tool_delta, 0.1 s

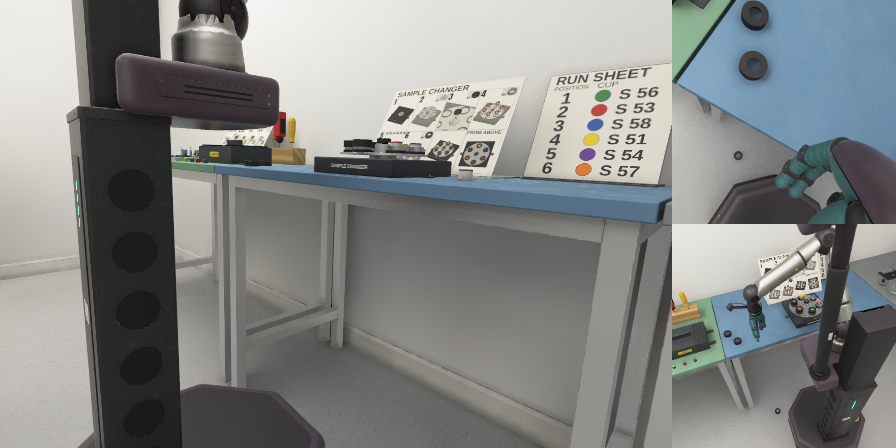R -334 -135 1097, -44 83 -34, 66 56 50, 62, tips 15 8 124, 24 85 125, 7 85 126, -9 40 66, -21 39 59. Base. Camera 861, 1 17 98, 100 -3 0

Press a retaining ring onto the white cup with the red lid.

R516479509504502502501i500499500m500499500r500500500l500500501 B500500500
